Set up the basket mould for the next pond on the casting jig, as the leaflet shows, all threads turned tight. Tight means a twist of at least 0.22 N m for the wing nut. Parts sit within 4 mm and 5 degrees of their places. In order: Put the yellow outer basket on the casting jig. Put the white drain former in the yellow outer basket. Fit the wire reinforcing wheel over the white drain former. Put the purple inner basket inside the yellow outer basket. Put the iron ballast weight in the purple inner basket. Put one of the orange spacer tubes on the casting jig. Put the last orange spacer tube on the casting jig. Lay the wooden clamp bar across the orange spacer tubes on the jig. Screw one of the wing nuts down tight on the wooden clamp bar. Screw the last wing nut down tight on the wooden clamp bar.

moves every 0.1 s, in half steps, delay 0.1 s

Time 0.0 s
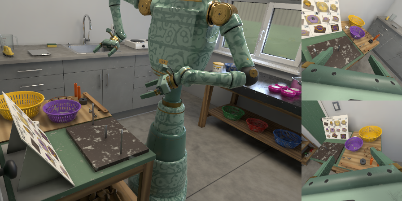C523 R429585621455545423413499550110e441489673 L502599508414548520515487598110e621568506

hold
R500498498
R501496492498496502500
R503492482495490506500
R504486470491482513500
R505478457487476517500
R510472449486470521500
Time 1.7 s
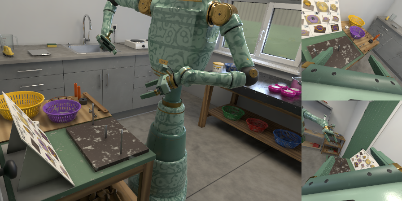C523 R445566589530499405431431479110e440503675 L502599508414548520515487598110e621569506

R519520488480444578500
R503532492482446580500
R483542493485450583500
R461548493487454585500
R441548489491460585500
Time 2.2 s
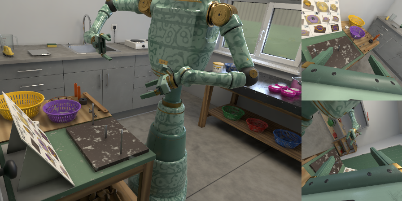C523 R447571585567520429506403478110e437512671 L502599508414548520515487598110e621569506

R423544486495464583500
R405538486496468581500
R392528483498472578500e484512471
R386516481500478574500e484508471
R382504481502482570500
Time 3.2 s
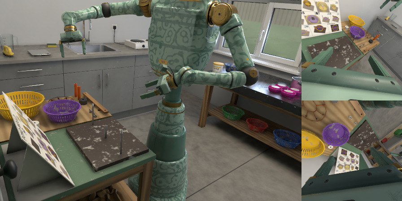C523 R396580576518587453598483508110e430520658 L502599508414548520515487598110e621568506

R436476497505498532500e495508486
R450480498504500524500e497506490
R464484501503500518500
R480490502503500510500
hold
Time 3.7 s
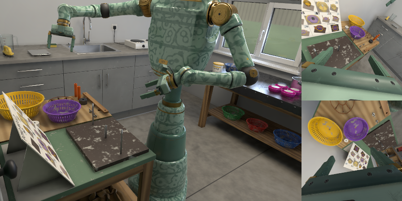C523 R380574575495590457599510510110e429521654 L502599508414548520515487598110e621568506

R500498500500500502500
R502500500
hold
hold
hold
L511498481500494500500
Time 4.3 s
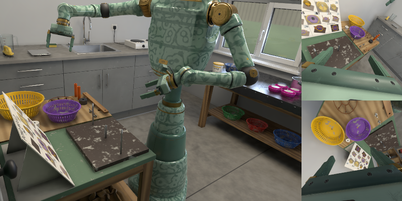C523 R379573575493590457599512510110e429521654 L502599508414548520515487598110e621568506

L523498460500486500500
L535498439500478500500
L544500426500472500500
L550500420500470500500
L554500419500470500500
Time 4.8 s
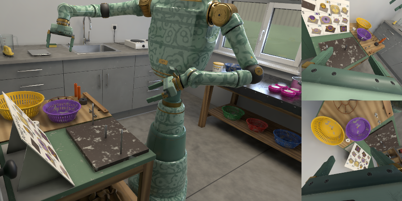C523 R379573575494590457599512510110e429521654 L508599498413548510504487599110e627566508

L558500421500470500500
L562500423500468500500
L566502428500468500500
L571502432500468500500
L573502436500468500500
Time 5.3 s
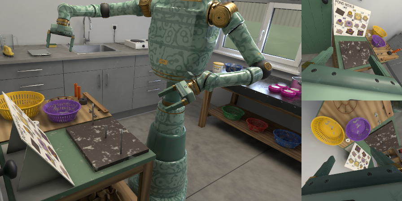C523 R379573575494590457599512510110e429521654 L523599478413548486477487596110e638561513

L577502440500468500500
L580500443498468498500
L584500449500470498500
L585502453500470500500
L581502457500470500500
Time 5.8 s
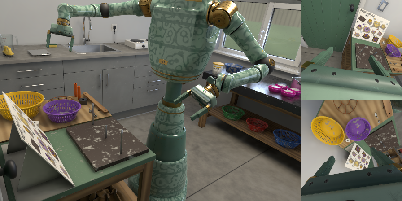C523 R379573575494590457599512510110e429521654 L545598461422548461449487585110e646559525

L566502467500476500500
L546502478500484500500
L525502488498490500500
hold
hold
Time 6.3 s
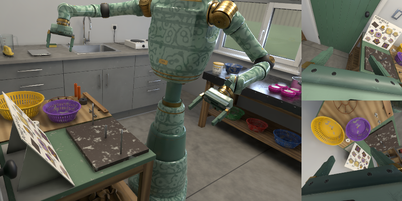C523 R379573575493590457599512510110e429521654 L560599454430548447435487575110e649558533

hold
hold
hold
B500495503
B499487509
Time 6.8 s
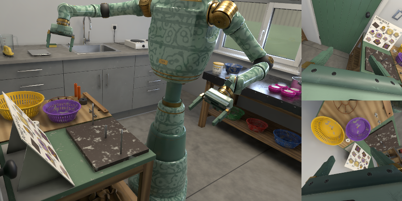C523 R379573575493590457599512510110e429521654 L560599454430547447435487575110e648559534

B498477517
B497469522
B497462526
B497459528
B497458530
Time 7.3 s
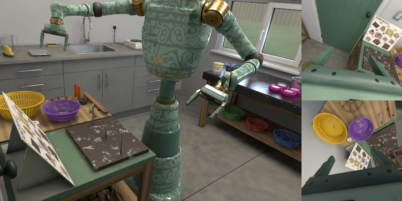C523 R370573574497590457598512517110e416521656 L559599466434547442429487570110e643559549

B497459529
B497463526
B497469521
B498477516
L504502498502500500500 B499486510
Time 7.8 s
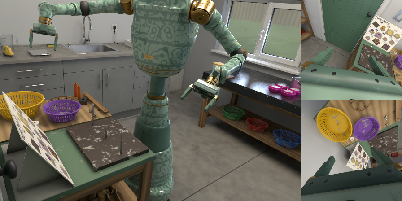C523 R359573571501590456596512526110e396521657 L557599480439547436424487563110e632559573

hold
L504500496
hold
hold
hold
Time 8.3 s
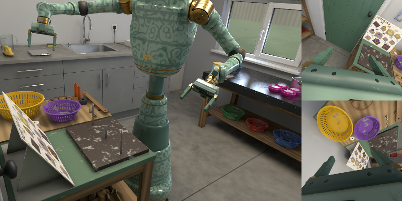C523 R357573569501590457595512527110e392521656 L557599482440548436422487562110e629559577

hold
hold
hold
R502500500
R500506500e500508500 L500506500e494512504
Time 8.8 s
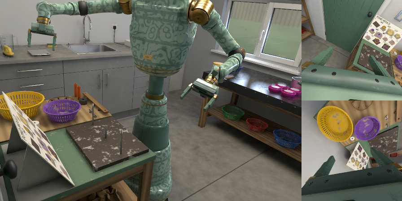C523 R357573570501590457595512527110e392521656 L557599482441548436422487562110e629559577

R498516500e500520500 L500516500e491526509
R500526500e500530500 L500526500e489538511
R502534500e500536500 L500534500e489546509
R502544500e500542500 L500542500e491550507
R500552500e500548500 L500552502e491552507
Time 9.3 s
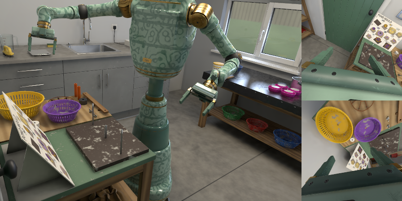C523 R357578570501590457595512527110e392527656 L557604482441548436422487562110e627566578

R498552500e500548500 L500552502e491552507
R500548500e500546500 L500548500e490550505
R500542502e498542500 L500542500e494546502
R500542502e498542500 L500544500e494546502
R500544500e498544500 L500544500e494546502
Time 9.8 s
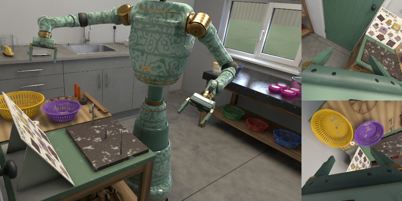C523 R357593570501590457595512527110e392539656 L557618482441548436422487562110e625579580

R500542500e498542500 L500542500e494544502
R500538500e498540500 L500538500e496542502
R502540500e498540500 L500540500e496542502
R502542502e498540500 L502540500e496542502
R500544502e498540500 L500542500e494542502
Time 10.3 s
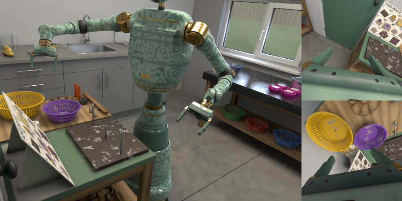C523 R357604570501590457595512527110e391550657 L557630482441548435422487562110e624591580

R500542500e498538498 L500542502e496542502
R500542500e496540498 L500544500e496542502
R500538500e496540500 L500540500e496542502
R500540500e496540500 L500540500e496542502
R500544500e496540500 L502544500e496542502
